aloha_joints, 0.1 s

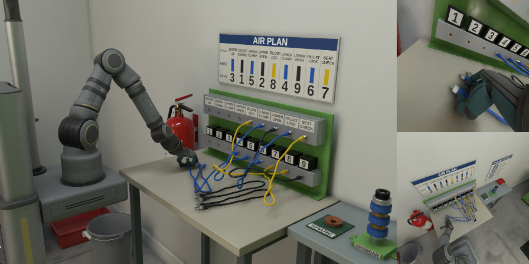R joints -28 31 -32 130 -26 -21 69, 492 1 851, 17 30 -94, 88 -48 0, 2, tips 15 30 89, 16 50 90, 5 38 53. Torso joints 553. Base. Camera -356 -1190 1426, 58 77 -28, 80 -60 0
[-0.487, 0.535, -0.555, 2.266, -0.458, -0.360, 1.205, 0.02, 0.015, 0.030, 0.089, 0.016, 0.050, 0.090, 0.005, 0.038, 0.053, 0.553, 0.000, 0.000, 0.000]

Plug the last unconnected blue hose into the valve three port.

[-0.510, 0.478, -0.574, 2.272, -0.440, -0.294, 1.203, 0.00, 0.017, 0.044, 0.080, 0.019, 0.035, 0.081, 0.005, 0.038, 0.052, 0.553, 0.000, 0.000, 0.000]
